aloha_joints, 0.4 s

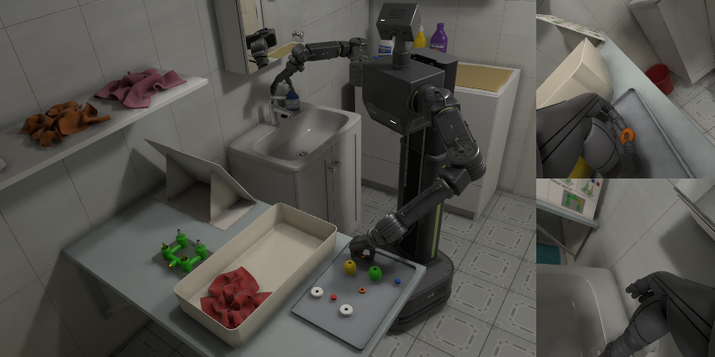R joints 92 130 -82 127 -100 64 -155, 273 -536 207, 0 0 -100, 90 -43 0, 81, tips 13 -10 103, 18 89 104, 3 90 105, -11 90 102, -24 88 86. L joints 78 65 -104 72 133 -50 -79, 523 377 4, 0 0 -100, -45 89 0, 8, tips 14 -24 90, 15 -53 91, 6 -36 60, -8 -33 54, -18 -33 48. Torso joints 741. Base. Camera 1175 1209 1038, -33 -76 -55, -88 47 -11
[1.366, 1.127, -1.813, 1.258, 2.327, -0.871, -1.371, 0.10, 0.014, -0.024, 0.090, 0.015, -0.053, 0.091, 0.006, -0.036, 0.060, -0.008, -0.033, 0.054, -0.018, -0.033, 0.048, 1.602, 2.277, -1.429, 2.222, -1.746, 1.120, -2.701, 1.00, 0.013, -0.010, 0.103, 0.018, 0.089, 0.104, 0.003, 0.090, 0.105, -0.011, 0.090, 0.102, -0.024, 0.088, 0.086, 0.741, 0.000, 0.000, 0.000]

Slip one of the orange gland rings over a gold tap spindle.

[1.437, 1.164, -1.807, 1.318, 2.271, -0.900, -1.267, 0.00, 0.015, -0.027, 0.089, 0.015, -0.049, 0.091, 0.006, -0.036, 0.057, -0.008, -0.033, 0.051, -0.018, -0.033, 0.046, 1.602, 2.277, -1.429, 2.222, -1.746, 1.120, -2.701, 1.00, 0.013, -0.010, 0.103, 0.018, 0.089, 0.104, 0.003, 0.090, 0.105, -0.011, 0.090, 0.102, -0.024, 0.088, 0.086, 0.741, 0.000, 0.000, 0.000]
